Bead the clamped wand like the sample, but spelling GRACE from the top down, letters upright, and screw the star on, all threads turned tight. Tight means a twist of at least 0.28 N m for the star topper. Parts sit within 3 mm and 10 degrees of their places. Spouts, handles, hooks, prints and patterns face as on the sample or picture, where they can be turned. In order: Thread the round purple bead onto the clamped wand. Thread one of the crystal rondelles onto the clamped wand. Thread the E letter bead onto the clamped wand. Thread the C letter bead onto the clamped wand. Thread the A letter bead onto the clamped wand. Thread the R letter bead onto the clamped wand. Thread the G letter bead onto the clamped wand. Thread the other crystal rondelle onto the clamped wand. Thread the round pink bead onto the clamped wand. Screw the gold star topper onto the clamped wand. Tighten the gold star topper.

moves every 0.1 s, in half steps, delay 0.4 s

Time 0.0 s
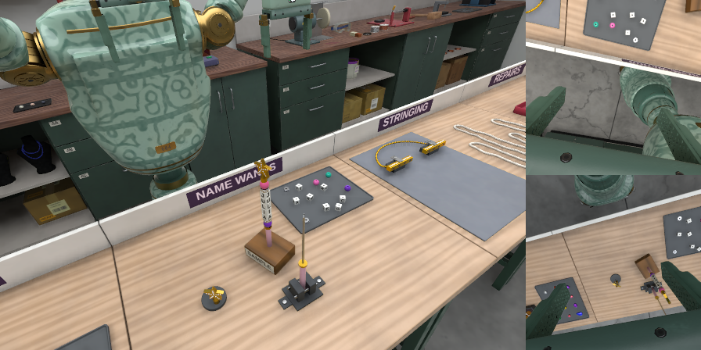C536 R450526391500600501588500548110e382479370 L518542449500600500413500451110e512476520

hold
B500503501
B502509504
B503518508
R505500502 L505502502 B504528512
B506536515
B507542518
B507547520
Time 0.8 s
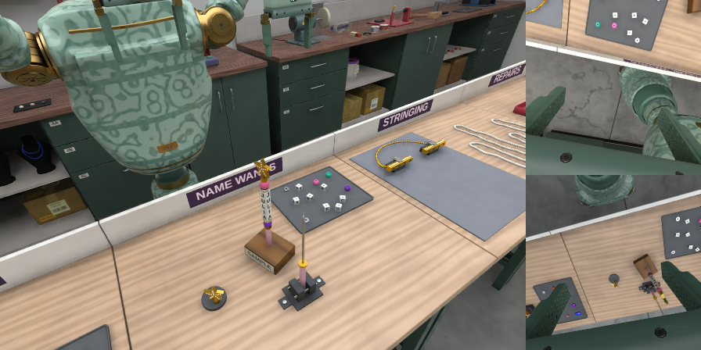C536 R454526393500600501587499549110e387479371 L521542451500600501413500450110e515476522

B507550521
B508551522
B508550522
B507548521
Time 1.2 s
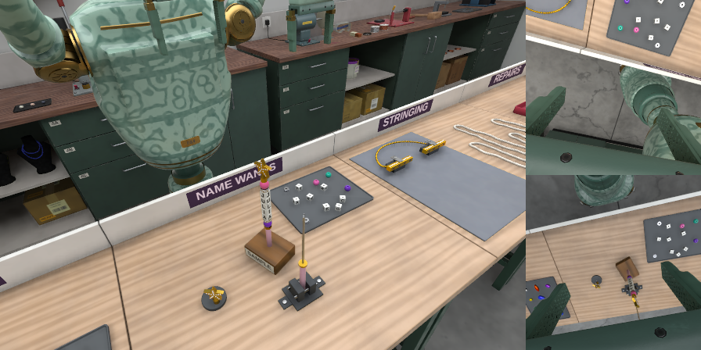C536 R475526402500600501585500553110e409479377 L540542464500600501416500445110e529476534

B507544519
B506538516
B505531513
B504522510
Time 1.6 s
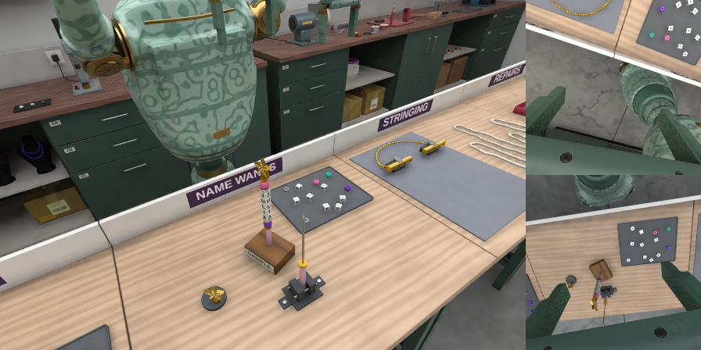C536 R504526416499600501580500560110e436479385 L563543483500600500421500439110e546476550

B502513506
hold
hold
hold
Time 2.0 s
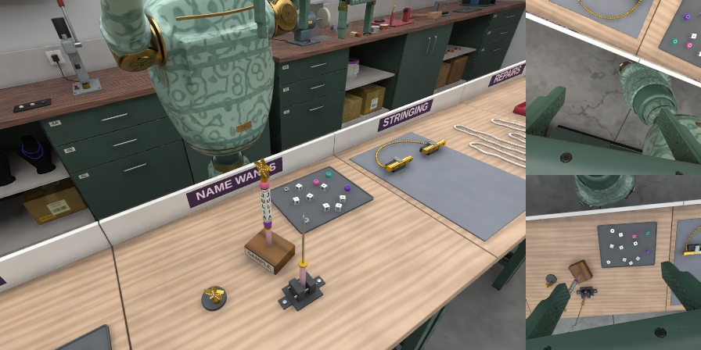C536 R517526424499600501578500562110e453479391 L574543493499600500423500437110e555476561

hold
hold
hold
hold
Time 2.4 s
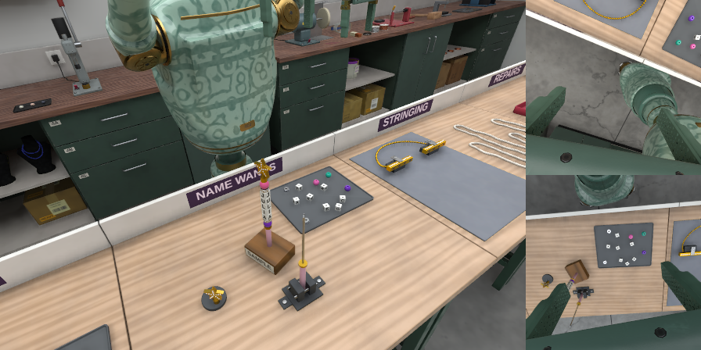C536 R517526424500600501578500563110e454479392 L574542493500600500423500436110e556476562

hold
R502502499500502500500
R513512495500510500500
R528528490503522501500
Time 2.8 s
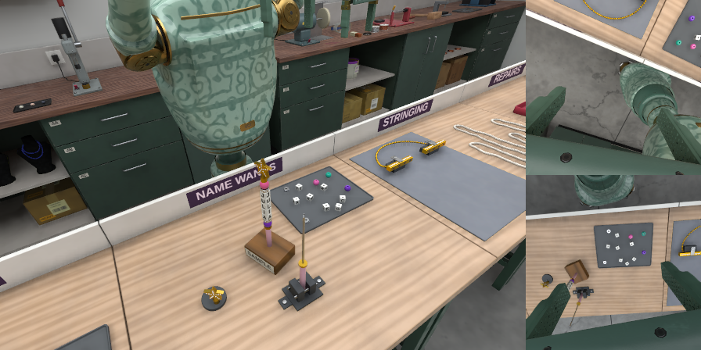C536 R517526424500600501578500563110e454479392 L574542493500600500423500436110e556476562

R543546484503536501500
R556566479501550504500e548548493
R564586476501562504500
R568604475500568504500
